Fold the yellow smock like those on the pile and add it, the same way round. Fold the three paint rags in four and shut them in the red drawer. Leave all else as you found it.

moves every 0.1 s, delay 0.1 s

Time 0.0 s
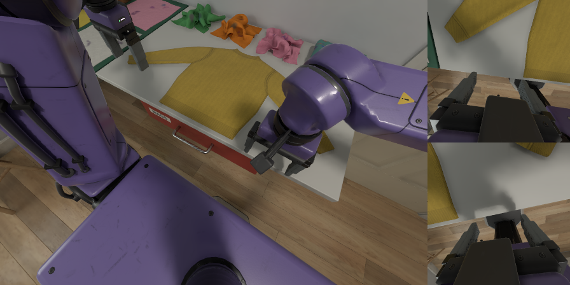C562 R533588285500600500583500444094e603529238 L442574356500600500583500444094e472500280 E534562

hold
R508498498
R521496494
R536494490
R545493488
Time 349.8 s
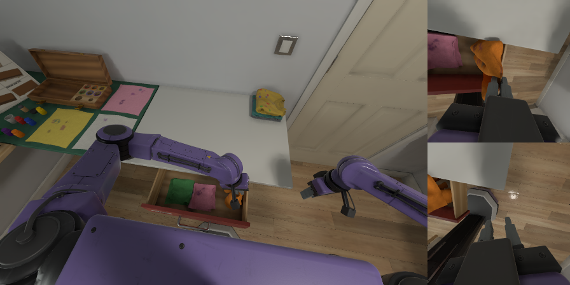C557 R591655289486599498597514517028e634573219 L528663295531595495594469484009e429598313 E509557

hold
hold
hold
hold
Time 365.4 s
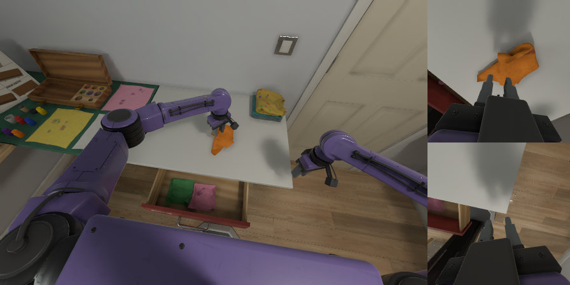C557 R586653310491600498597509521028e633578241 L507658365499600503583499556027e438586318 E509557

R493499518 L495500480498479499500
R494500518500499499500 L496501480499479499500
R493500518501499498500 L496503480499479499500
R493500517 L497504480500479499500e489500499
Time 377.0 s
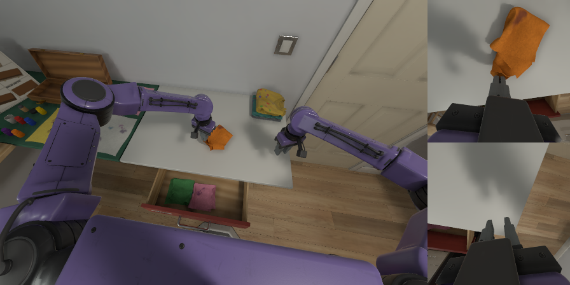C557 R575654335500600500597500522025e621581267 L490660359500600500583500444002e429564318 E509557

L494500508501520498500
L495500509502519496500e487509498
L495500509503518494500
L495501508504517493500
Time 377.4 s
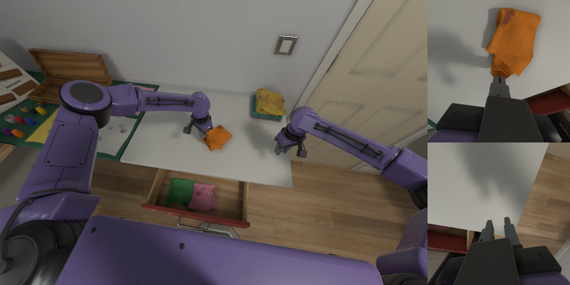C557 R575654336500600500597500522025e621581268 L488660362502600500568499427002e427566318 E509557

L496500508504517492500
L496500507503517492500
L496500508503516493500
L496501508503515493500
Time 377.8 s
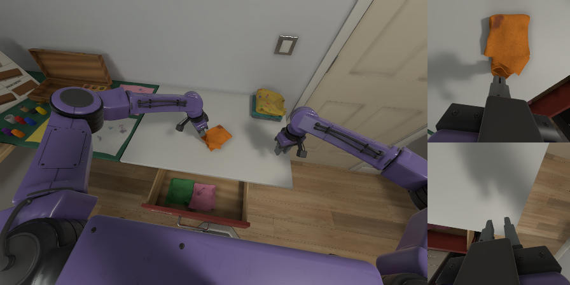C557 R575654336500600500597500522025e621581268 L487660365512599503547497412002e420569317 E509557

L496502507503514493500
L495501507503514493500
L496501507503514493500e488513495
L496501507503513493500
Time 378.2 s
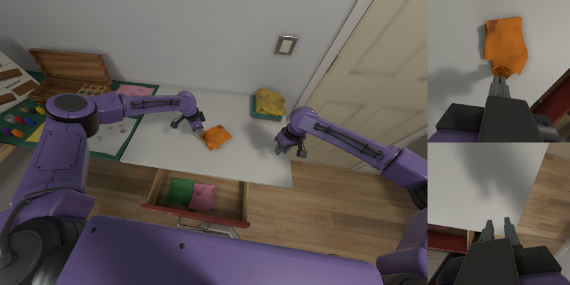C557 R575654335500600500597500522025e621581267 L485661368522598504529497404002e416572315 E509557

L496501506503512494500
L496501506503512494500
L496501505502511495500
L496501505502510495500
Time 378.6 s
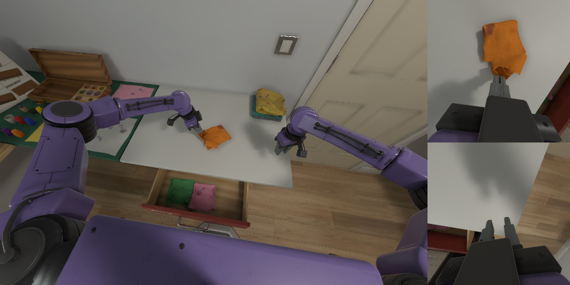C557 R575654335500600500597500522025e621581267 L484661370530595503513499401002e412576314 E509557

L498501503501507497500
hold
hold
hold
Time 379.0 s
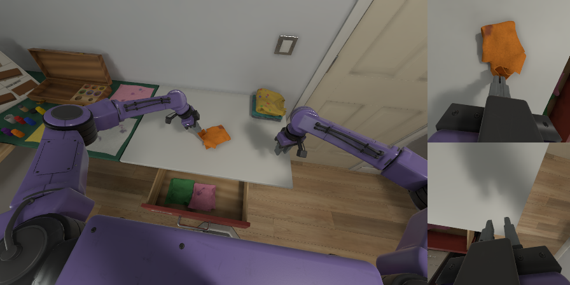C557 R575654335500600500597500522025e621581267 L483661372534594501503500400002e412578313 E509557

hold
hold
L501488498
L503476496500500501500
L505464493e494482499
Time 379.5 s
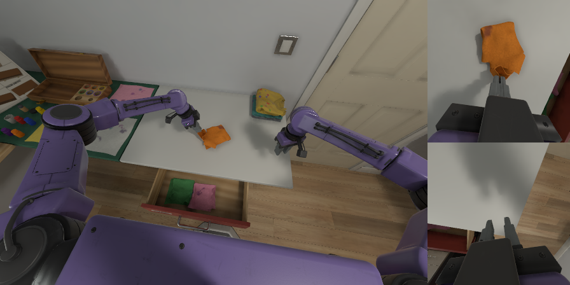C557 R575654335500600500597500522025e621581267 L483659371534594501503500400002e411578313 E509557

L506460491500500502500e493480498
L508456491500500502500e495480498
L510455490500500503500
L514452489499502503500
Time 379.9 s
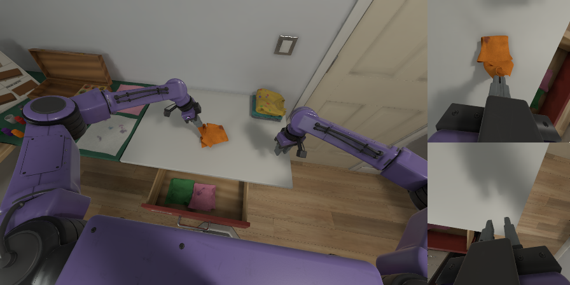C557 R575654335500600500597500522025e621581268 L486644368532595502504501400002e409571312 E509557

L516450487499503503500
L519450486499504503500
L521451485500504503500e510476501
L523454485500505503500e513479502
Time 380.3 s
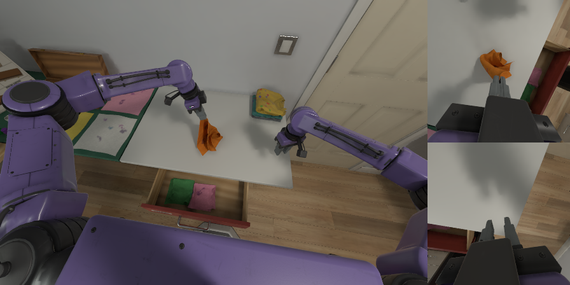C557 R575654336500600500597500522025e621581268 L491626364528596500500500400002e410561312 E509557

L524457486500505502500e516481503
L525461487499507501500e517481502
L525465487499509501500e519485503
L524470488500509500500
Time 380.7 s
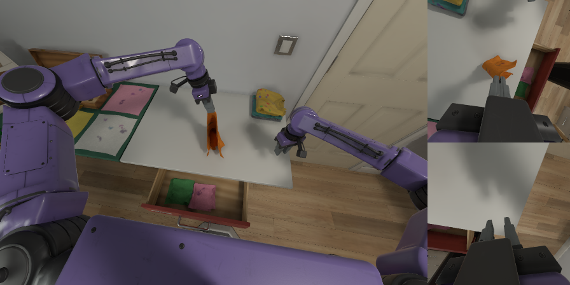C557 R575654335500600500597500522025e621581268 L500611358526596498493500400002e415553313 E509557

L522475489500508500500
L514484493500505500500
L507493497
L501499500
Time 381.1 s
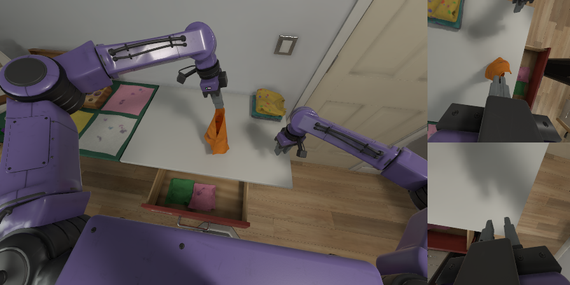C557 R575654336500600500597500522025e621581268 L507603355525597496484500401002e421549314 E509557

hold
hold
hold
hold
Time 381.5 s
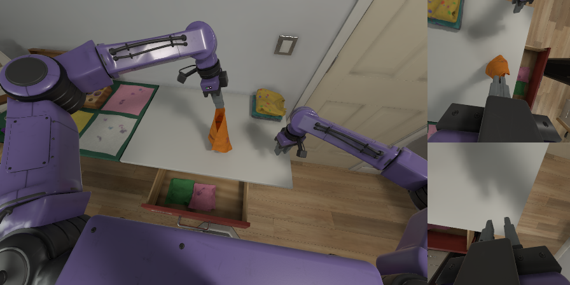C557 R575654335500600500597500522025e621581267 L507603355525597496484500401002e422549314 E509557

hold
hold
hold
hold
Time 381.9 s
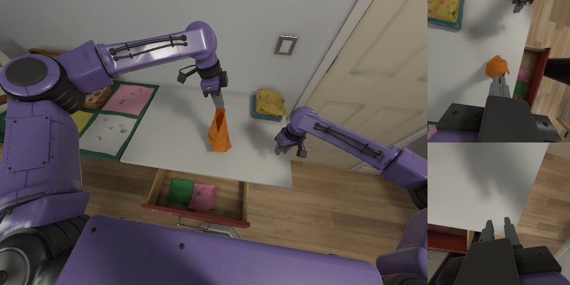C557 R575654335500600500597500522025e621581268 L507603355525597496484500401002e421549314 E509557

hold
hold
hold
hold
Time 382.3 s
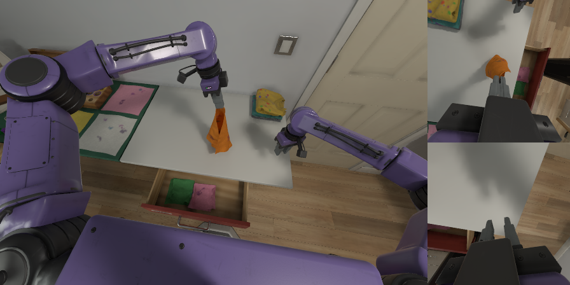C557 R575654335500600500597500522025e621581268 L507603355525597496484500401002e421549314 E509557

hold
hold
hold
hold
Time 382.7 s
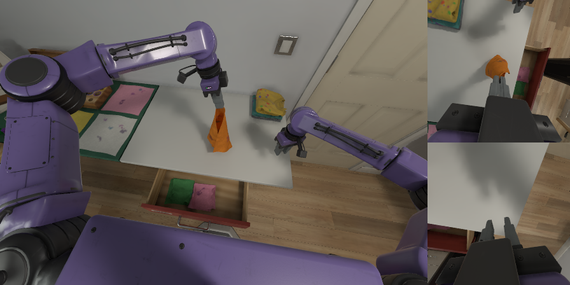C557 R575654335500600500597500522025e621581268 L507603355525597496484500401002e421549314 E509557

hold
hold
hold
hold
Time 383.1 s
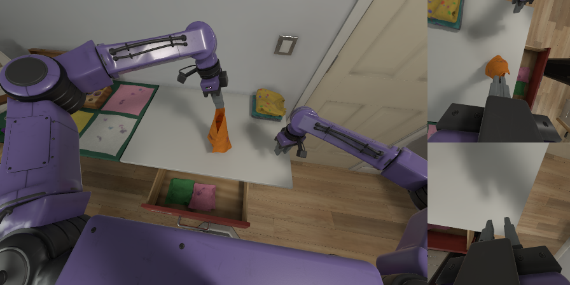C557 R575654335500600500597500522025e621581268 L507603355525597496484500401002e421549314 E509557

hold
hold
hold
hold
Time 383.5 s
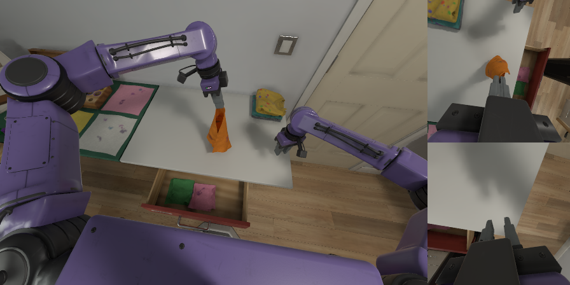C557 R575654335500600500597500522025e621581268 L507603355525597496484500401002e421549314 E509557

hold
hold
hold
hold
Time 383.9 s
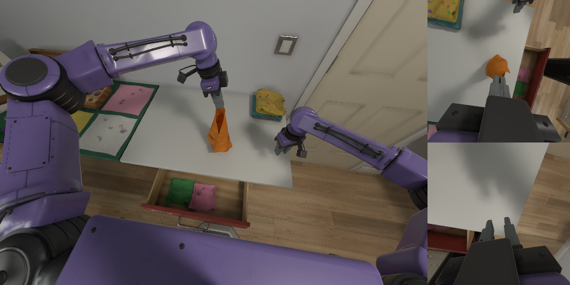C557 R575654335500600500597500522025e621581268 L507603355525597496484500401002e421549314 E509557

hold
hold
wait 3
R499500500 L500501499
R496500499500502500500 L501509498
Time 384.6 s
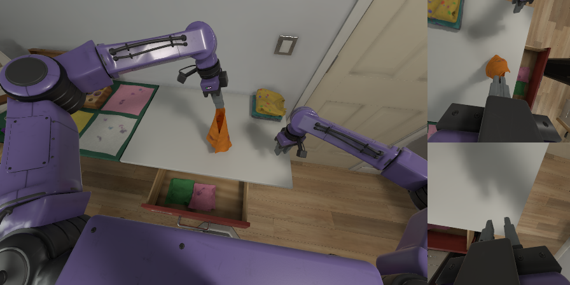C557 R575654335500600500597500522025e621581268 L507603355525597496484500401002e421549314 E509557

R492500499500503500500 L502519496
R488500499500504500500 L503527496
R485500499500504500500 L502529498
R484500498500505500500 L501530505e501515504
